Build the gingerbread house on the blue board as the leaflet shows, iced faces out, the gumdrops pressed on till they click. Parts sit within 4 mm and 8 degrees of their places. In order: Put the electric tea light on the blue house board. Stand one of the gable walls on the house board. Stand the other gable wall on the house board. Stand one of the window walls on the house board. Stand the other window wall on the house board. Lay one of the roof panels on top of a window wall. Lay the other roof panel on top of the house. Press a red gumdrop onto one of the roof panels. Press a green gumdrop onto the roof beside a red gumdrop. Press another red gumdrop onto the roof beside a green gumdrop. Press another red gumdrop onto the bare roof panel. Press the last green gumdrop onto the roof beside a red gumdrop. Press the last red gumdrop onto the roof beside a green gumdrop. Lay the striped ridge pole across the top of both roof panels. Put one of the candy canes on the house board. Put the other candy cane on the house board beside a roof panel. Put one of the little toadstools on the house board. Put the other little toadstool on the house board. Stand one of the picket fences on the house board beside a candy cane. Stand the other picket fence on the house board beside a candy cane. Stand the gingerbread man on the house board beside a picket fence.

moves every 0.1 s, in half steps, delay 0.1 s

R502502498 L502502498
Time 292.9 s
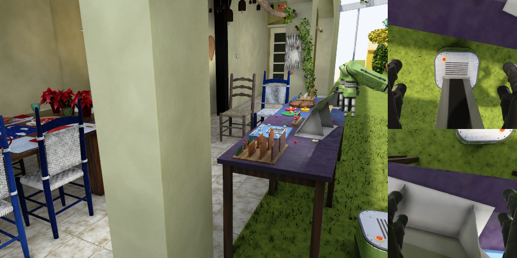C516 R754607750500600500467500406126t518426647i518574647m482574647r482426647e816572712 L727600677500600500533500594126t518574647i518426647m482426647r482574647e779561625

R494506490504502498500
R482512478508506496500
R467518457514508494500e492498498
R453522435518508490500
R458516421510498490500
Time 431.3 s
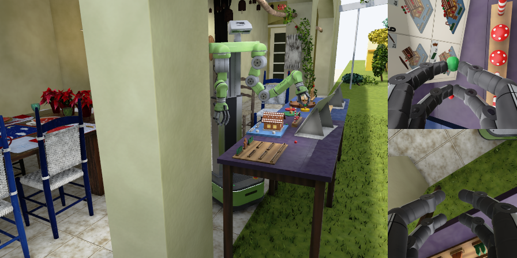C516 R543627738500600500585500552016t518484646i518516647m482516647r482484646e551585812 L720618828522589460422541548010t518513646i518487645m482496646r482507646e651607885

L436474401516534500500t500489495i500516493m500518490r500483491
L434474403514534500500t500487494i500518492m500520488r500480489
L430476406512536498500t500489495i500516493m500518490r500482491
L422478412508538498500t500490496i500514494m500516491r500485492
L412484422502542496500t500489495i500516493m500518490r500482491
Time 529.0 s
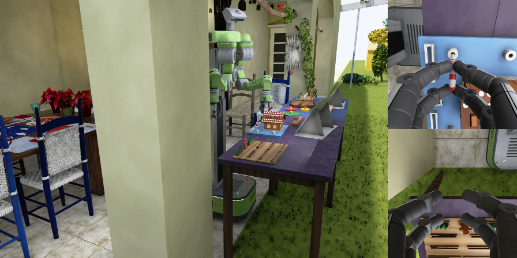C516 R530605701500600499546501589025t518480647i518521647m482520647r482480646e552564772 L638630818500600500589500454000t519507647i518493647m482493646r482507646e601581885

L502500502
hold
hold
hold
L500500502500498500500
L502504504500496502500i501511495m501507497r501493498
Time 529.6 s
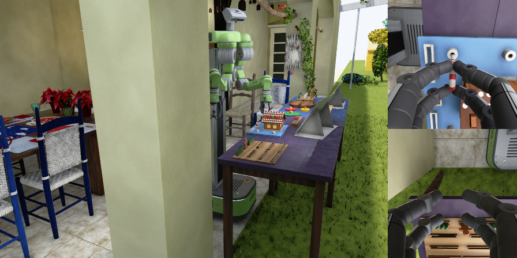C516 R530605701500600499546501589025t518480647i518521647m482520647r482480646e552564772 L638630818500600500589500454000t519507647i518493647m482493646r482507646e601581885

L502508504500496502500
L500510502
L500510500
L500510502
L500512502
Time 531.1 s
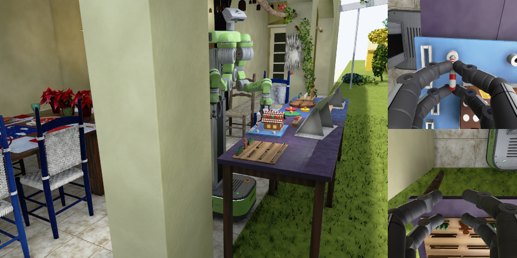C516 R529605701500600499546501589025t518480647i518521647m482520647r482480646e552564772 L638636818502600505590500456000t519507647i518493647m482493646r482507646e602582883

Lt500501500i500499500m500499500r500501500
Lt500501500i500499500m500499500r500502500
L500494502t500502499i500498499m500498499
L500482502t500502499i500498499m500498499r500502499
L500470502t500507500i500492500m500493500r500507500
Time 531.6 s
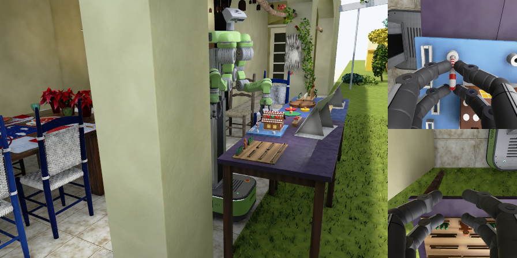C516 R530605701500600499546501589025t518480647i518521647m482520647r482480646e552564772 L638636818502600505590501456002t519509647i518491648m482491647r482509647e602582883

L500466502t500507500i500492500m500492500r500508500
L500470502502500500500i500494500m500494501r500506501
L500482502t500502500r500503500
hold
hold
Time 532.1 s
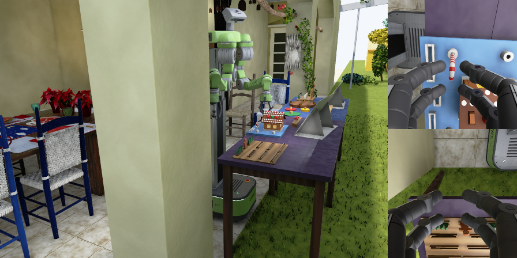C516 R529605701500600499546501589025t518480647i518521647m482520647r482480646e552564772 L638628818502600505590501456017t519517646i518484647m482483647r482516647e602579882

hold
Lt500504502i500496502m500496502r500505502
Lt500520505i500480505m500480505r500520505
Lt500536504i500459504m500460504r500540504
Lt500549499i500450499m500450499r500549499
Lt500537496i500460495m500460495r500540495
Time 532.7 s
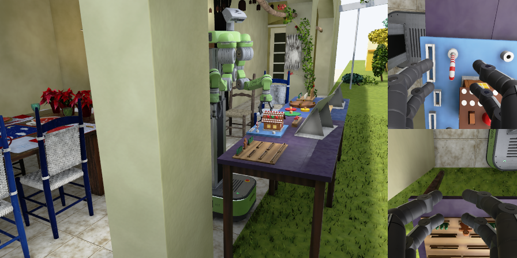C516 R530605701500600499546501589025t518480647i518521647m482520647r482480646e552564772 L638628818502600505590501456070t519543652i518457653m482457652r482542652e602579882

Lt500523495
Lt500510497
hold
hold
L520498502498502502500t500491500i500503499m500503499r500496500
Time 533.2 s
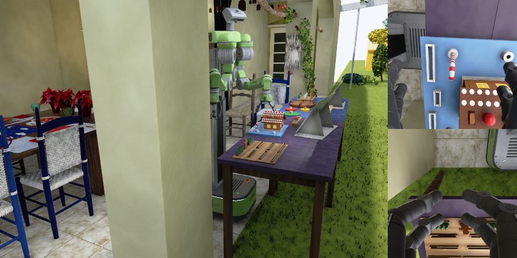C516 R530605701500600499546501589025t518480647i518521647m482520647r482480646e552564772 L638628818502600505590501456126t519575647i518427647m482427647r482573647e602579882

L542496501494506504500t500486500i500509500m500509500r500490500
L570494502490510508500i500511500m500511500r500488500
L590498502490512510500t500491500i500511500m500511500r500489500
L604502502488514510500t500494500i500511500m500511500r500489500
L606510500486516508500t500495500i500511500m500511500r500489500
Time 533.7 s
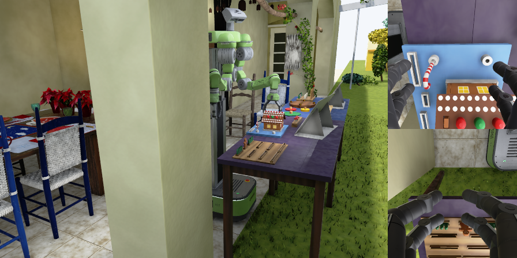C516 R529605701501600499546501589025t518480647i518521647m482520647r482480646e552564772 L653628818496600499586503449105t519560647i518439647m482439647r482560647e606579877

L606518502486516508500t500495500i500511500m500511500r500489500
L606524502486516506500t500495500i500511500m500511500r500489500
L606526502486514506500t500493500i500511497m500511497r500489495
L604524502484514506500t500492500i500511492m500511492r500488491
L600524502484514506500t500492499i500512486m500512486r500488485
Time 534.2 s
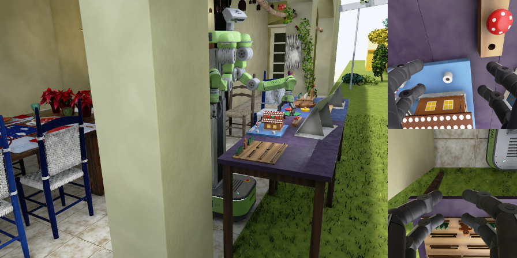C516 R530605701500600499546501589025t518480647i518521647m482520647r482480646e552564772 L681633817487598488578503438079t519551647i518456646m482456646r482543645e622579867

L590528502486512504500t500492496i500510486m500510486r500495492
L560534501492508502500t500491492i500504493m500504493r500497493
L528538501494504500500t500491489i500502496m500502496r500498496
L506526500t500493491
hold
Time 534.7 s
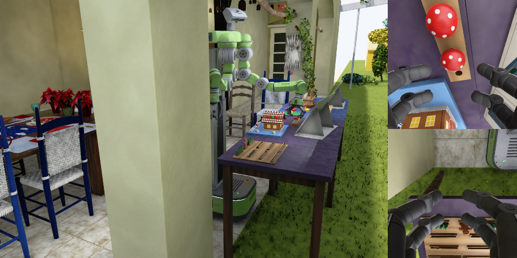C516 R530605701500600499546501589025t518480647i518521647m482520647r482480646e552564772 L697642817481596481573501431053t519537638i518468632m482468632r482532631e639577862

Lt500497496
L498500502t500497496
L500504502t500499501i500504499m500504499r500496499
L500518502502502498500t500497498i500505500m500505500r500495500
L496532502t500496499i500505500
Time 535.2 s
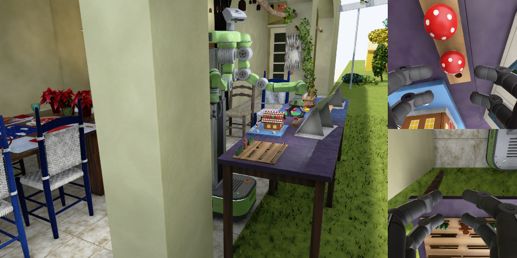C516 R530605701500600499546501589025t518480647i518521647m482520647r482480646e552564772 L697642817482596481573500431047t519533633i518470630m482470630r482530630e638578862

L496536502i500505501m500505501r500496501
L498534502t500497499i500505500m500505500r500496500e500502498
L500520502500500498500t500495499i500505500m500505500r500495500
Lt500495500i500505500m500505500r500495500
L498500502i500505500m500505500r500495500
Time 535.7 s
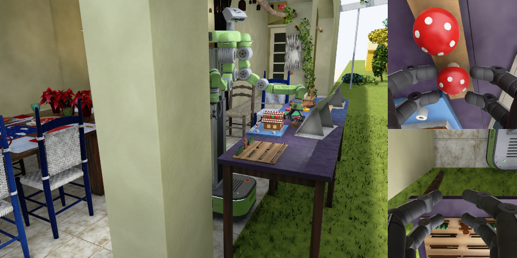C516 R530605701500600499546501589025t518480647i518521647m482520647r482480646e552564772 L697650817483597482572500431033t519526630i518477630m482477631r482524630e639579862

Lt500497500i500505500m500505500r500495500
Lt500497500i500505500m500505500r500495500
Lt500496500i500505500m500505500r500495500
Lt500496500i500505500m500505500r500495500
Lt500496500i500505500m500505500r500495500
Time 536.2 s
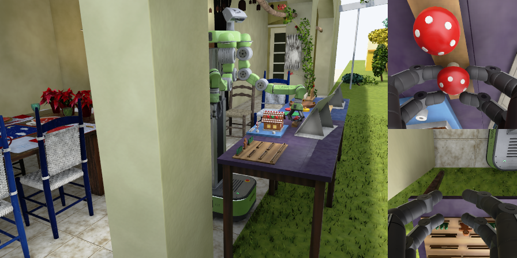C516 R530605701500600499546501589025t518480647i518521647m482520647r482480646e552564772 L696650817483597482572500431021t519521630i518484630m482484631r482516630e638579862

Lt500496500i500505500m500505500r500495500
Lt500496500i500505500m500505500r500495500
Lt500496500i500500501m500505500r500495500
Lt499500500i500499500m500505500r500495500
Lt500501500m500505500r500495500
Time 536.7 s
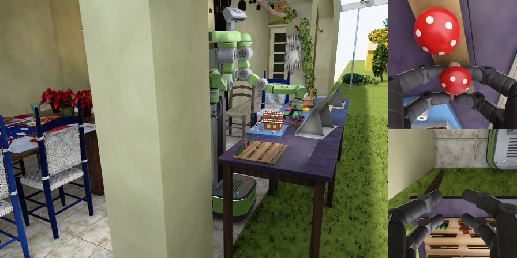C516 R530605701500600499546501589025t518480647i518521647m482520647r482480646e552564772 L696650817483597482572500431012t519516631i518488631m482491631r482509630e638579862

Lm500504500r500495500
Lt500496499i500505498m500503498r500498498
Lt500493498i500509496m500506495r500494496
Lt500491496i500511494m500509493r500492493
Lt500493496
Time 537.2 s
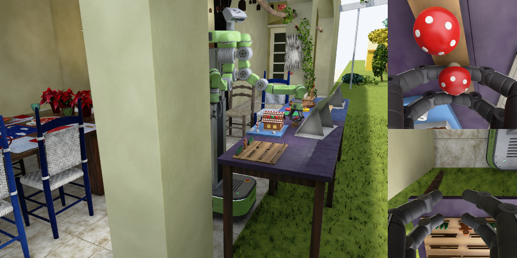C516 R530605701500600499546501589025t518480647i518521647m482520647r482480646e552564772 L696650817483597482572500431010t518514630i518489630m482494630r482506630e638579862

Lt500492497i500512494m500509495r500491495
Lt500494497i500511495m500508496r500492496
Lt500496499i500508497m500505498r500496498
Li500507497m500504498
Lr500497498
hold
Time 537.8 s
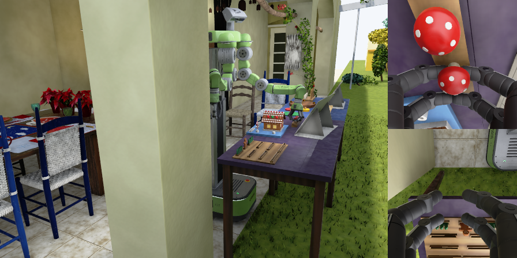C516 R530605701500600499546501589025t518480647i518521647m482520647r482480646e552564772 L696650817483597482572500431010t518514631i518489631m482494630r482506630e638579862

hold
L500482502
L498462500500502500500
L492444488500510498500
L481440472498524494500r500496498
L467438447496544488500t500495497i500508495m500505497r500494497
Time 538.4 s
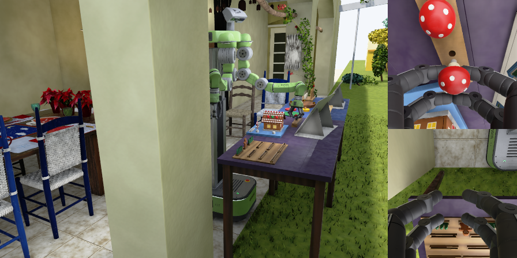C516 R530605701500600499546501589025t518480647i518521647m482520647r482480646e552564772 L696644816483597483570499429010t518514631i518488631m482494630r482507630e637578862

L454442427496560484500i500509495m500506496
L450440415498568484500i500508496m500505497
L450442413498570484500i500509495m500506496r500494497
L450444415498570484500i500508496m500505497r500495498
L448448417500572484500i500509495m500506497r500494497
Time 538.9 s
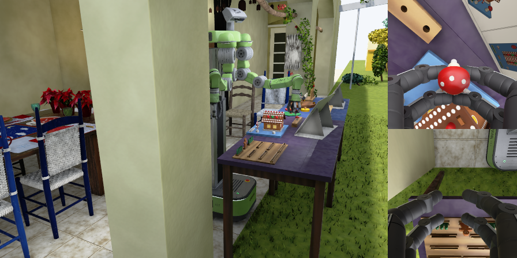C516 R530606701500600499546501589025t518480647i518521647m482520647r482480646e552564772 L684627796490599488520491402010t518514631i518489631m482495630r482506629e633573854

L446452421502574484500t500494497i500510495m500507496r500493496
L446460427504576484500t500493496i500511494m500508495r500492495
L443472435508576484500i500512493m500509494r500491495
L445482439510576482500
L445492447512574482500
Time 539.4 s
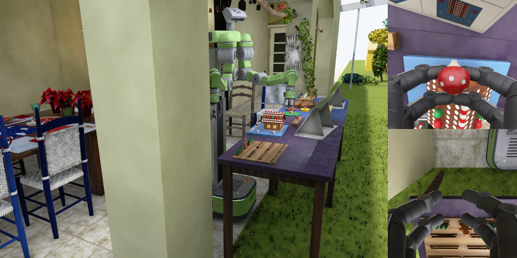C516 R530605701500600499546501589025t518480647i518521647m482520647r482480646e552564772 L672618778498600497459496409009t518514631i518489631m482495630r482506630e629565843

L447500453514574482500
L447508459518574484500
L447514463522574484500
L447518467526572485500
L447524469528572487500
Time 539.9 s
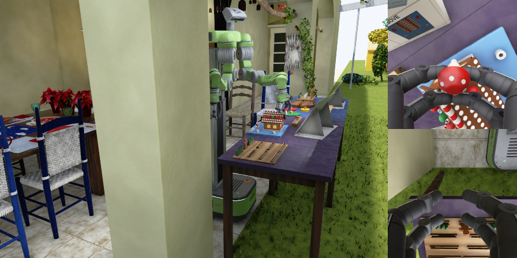C516 R530605701500600499546501589025t518480647i518521647m482520647r482480646e552564772 L658619764517598510410519461009t518514631i518489631m482495630r482506630e622560832

L447528471530572491500
Re500498498 L447532473532570495500e467494449
L449536475534570499500
L450544479532566509500
L466558493519548528500
